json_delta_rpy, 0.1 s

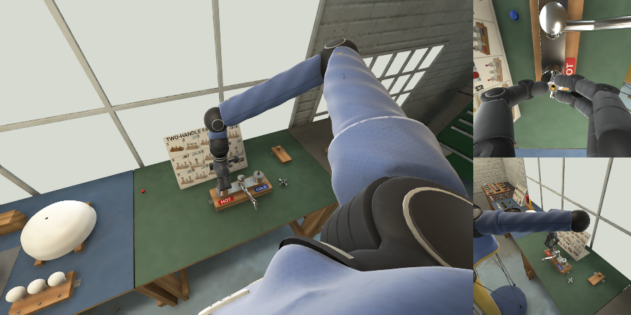R 601 -297 127, 1 0 -100, -96 28 -1, 9, tips 0 -17 159, 15 12 161, -15 17 161. Base. Camera 124 -54 848, 58 -40 -71, -57 -82 0

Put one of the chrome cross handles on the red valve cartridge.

{"arm": {"grip": 0.10, "thumb": {"thumb_x": 0.0, "thumb_y": -2.1, "thumb_z": -0.1}, "index": {"index_x": 0.0, "index_y": 1.0, "index_z": 0.0}, "middle": {"middle_x": 0.0, "middle_y": 2.2, "middle_z": 0.0}}}
